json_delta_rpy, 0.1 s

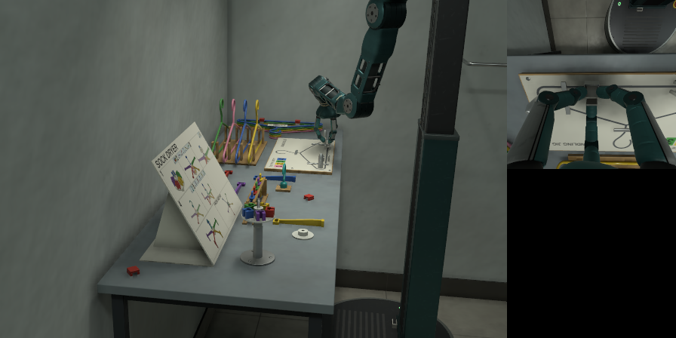R 259 -370 895, -4 -2 -100, 49 87 -4, 18, tips 0 -17 152, 15 9 152, -15 9 152. Base. Camera 158 2056 1528, 16 -94 -30, -99 -17 1

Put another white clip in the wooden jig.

{"arm": {"position": {"x": 0.0, "y": -0.2, "z": -2.2}, "rotation": {"roll": -0.1, "pitch": 0.5, "yaw": -0.5}, "grip": 0.02, "thumb": {"thumb_x": 0.0, "thumb_y": 1.8, "thumb_z": -0.7}, "index": {"index_x": -1.0, "index_y": 0.0, "index_z": 0.0}}}
